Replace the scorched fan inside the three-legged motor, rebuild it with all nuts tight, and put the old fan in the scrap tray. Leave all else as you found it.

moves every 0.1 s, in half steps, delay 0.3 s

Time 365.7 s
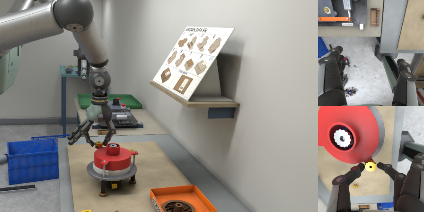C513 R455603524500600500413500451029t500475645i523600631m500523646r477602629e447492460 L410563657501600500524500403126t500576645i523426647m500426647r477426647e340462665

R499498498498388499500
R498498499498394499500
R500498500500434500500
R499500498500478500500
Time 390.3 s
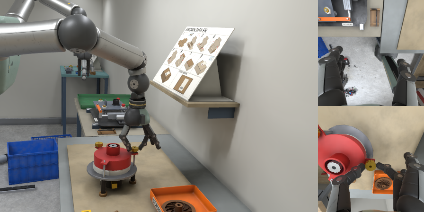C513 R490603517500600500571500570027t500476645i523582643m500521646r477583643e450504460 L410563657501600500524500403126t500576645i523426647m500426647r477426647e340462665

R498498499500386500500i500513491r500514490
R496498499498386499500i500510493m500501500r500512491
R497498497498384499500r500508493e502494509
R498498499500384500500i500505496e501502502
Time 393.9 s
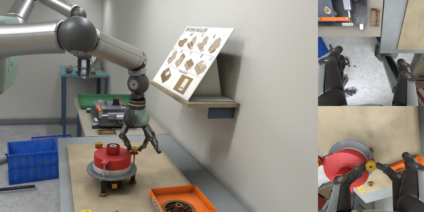C513 R489603517500600500600500497022t500479645i523581644m500519646r477589640e450506459 L410563657501600500524500403126t500576645i523426647m500426647r477426647e340462665

R498498499500402500500t500498500m500502500
R498498499498390499500e500478515
R498498499498384499500t500499499
R498498499499386502500i500505498r500503498
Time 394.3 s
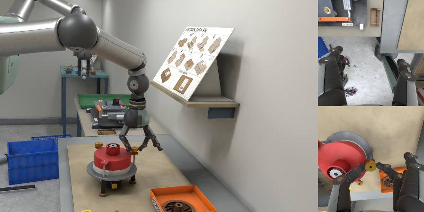C513 R489603517500600500590500544025t500477645i523582643m500520646r477589640e450503460 L410563657501600500524500403126t500576645i523426647m500426647r477426647e339462665

R496498499499386502500i500507496m500501500r500505497
R497498497500386500500t500499500i500512493r500507495
R497498497498384499500i500510494e501500504
R498498499498384499500i500509493m500501500
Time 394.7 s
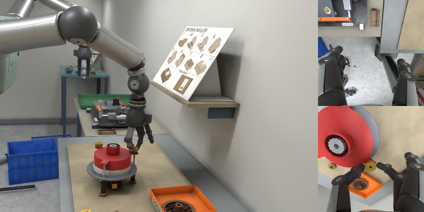C513 R489603517500600500525500597028t500476644i523587641m500522646r477591639e449499462 L410563657501600500524500403126t500576645i523426647m500426647r477426647e339462665

R497500497500384500500i500505496r500504496e502506501
R498498499500386500500i500507494r500504496
R497500497498394499500e501502502
R499498498500432500500i500504496
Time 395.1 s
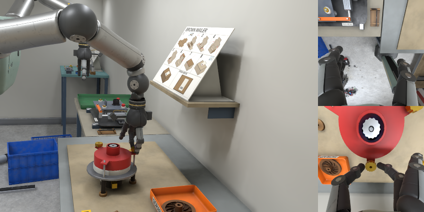C513 R489603517500600500434500575029t500476644i523597634m500523646r477596635e449498462 L410563657501600500524500403126t500576645i523426647m500426647r477426647e339462665

R497500497500474500500
Ri500502498
Ri500502498
R499498498500502500500t500500501i500503497m500498500r500508493
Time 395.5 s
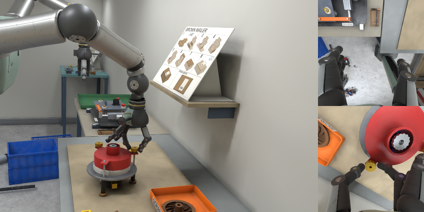C513 R489603517500600500409500541029t500476644i523599632m500523647r477595636e449498462 L410563657501600500524500403126t500576645i523426647m500426647r477426647e339462665

R499498498500506500500t500504500i500503497m500495500
R498498499500510500500t500504500r500507494
R498496499500516500500t500505500m500495500
R499496498500530500500t500501500m500499500
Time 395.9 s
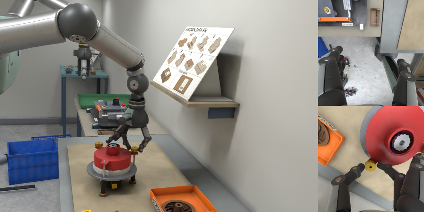C513 R489603517500600500410500543027t500476645i523599633m500521647r477598633e449498462 L410563657501600500524500403126t500576645i523426647m500426647r477426647e339462665

R499498498502564501500t500506498i500502498m500490496r500501499
R499498498502598501500t500512495i500499501m500481492r500497502
R499498498501614498500t500515494i500496503m500476489r500494505
R499498498501616498500i500495504m500477490r500494505e503520497
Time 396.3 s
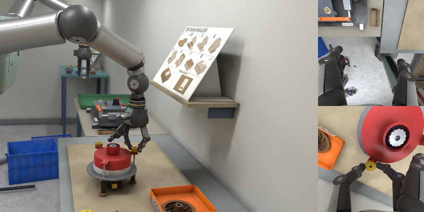C513 R489603517500600500425500566023t500478645i523599633m500519647r477600631e449500461 L410563657501600500524500403126t500576645i523426647m500426647r477426647e339462665

R499498498502616501500t500515495i500494504m500477490r500495503
R499498498502618501500i500494504r500496503e502502507
R501498498500616500500i500495503r500497502
R499498498501618498500i500494504r500495503e502500507
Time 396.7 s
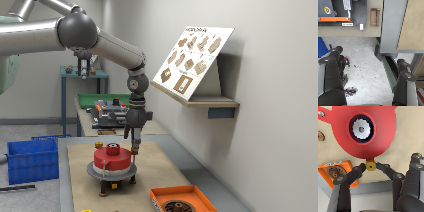C513 R489603517500600501512500599020t500480644i523592638m500518646r477591638e450505459 L410563657501600500524500403126t500576645i523426647m500426647r477426647e339462665

R499498498502618499500i500494504r500497502e500500500
R499498498502618499500r500497502e501502502
R499498498502616501500i500498501r500497501e501504502
R499498498500608500500r500499501
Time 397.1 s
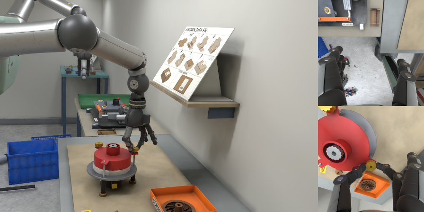C513 R489603517500600500584500554020t500480644i523585642m500518646r477588641e450505459 L410563657501600500524500403126t500576645i523426647m500426647r477426647e339462665

R499498498500566500500r500499501e501506502
R499498498500526500500i500499500r500498501
Rt500515494r500502499
Ri500498501r500503498
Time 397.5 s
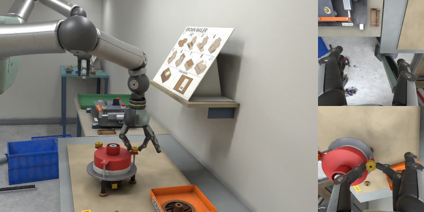C513 R489603517500600500600500494020t500480645i523584643m500517646r477586642e450506459 L410563657501600500524500403126t500576645i523426647m500426647r477426647e339462665

Rt500511496i500498501m500482493r500501499
R499498498501496498500t500504499i500499500m500494498r500498501
R499498498501490498500t500499500i500501500m500501500r500497502
R499498498500478500500i500502499
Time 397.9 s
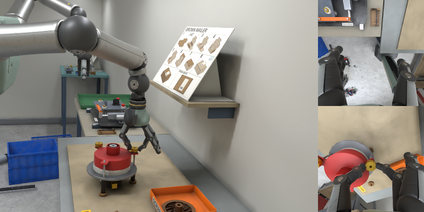C513 R489603517500600500600500494020t500479645i523582644m500518646r477586642e450506459 L410563657501600500524500403126t500576645i523426647m500426647r477426647e339462665

R499498498500462500500t500499500r500499501
R498498499500432500500m500501500
R498498499500402500500t500498500m500502500e501480513
R498498499500390500500m500502500
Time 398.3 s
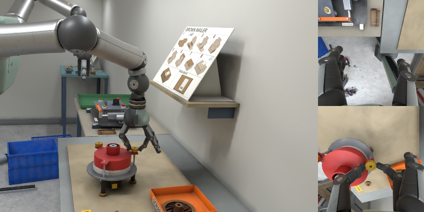C513 R490603516500600500599500510024t500478645i523583643m500519646r477585643e450505459 L410563657501600500524500403126t500576645i523426647m500426647r477426647e339462665

R496498499498386499500
R496500499498384499500i500501499r500501499e500478516
R496500499498384501500i500510494m500501500r500504497
R498498499499386502500i500513491m500501500r500512492e501494511
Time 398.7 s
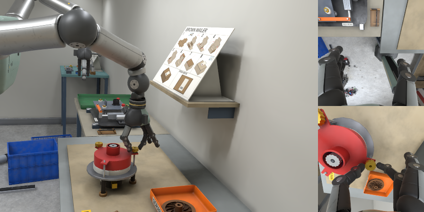C513 R490603517501600500563499577028t500476645i523583643m500521646r477585643e449501460 L410563657501600500524500403126t500576645i523426647m500426647r477426647e340462665

R498498499500386500500i500513491m500501500
R497498497500386500500i500510492m500501500r500517487e501504502
R497498497498386499500i500507494r500511491
R497500495498386499500i500505496e502506501
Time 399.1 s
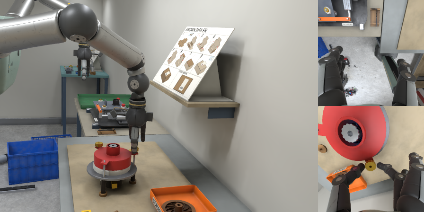C513 R489603517500600500480500598029t500476645i523595635m500522646r477591639e449498462 L410563657501600500524500403126t500576645i523426647m500426647r477426647e340462665

R499498498500392500500
R497500497500434500500r500504496
hold
hold
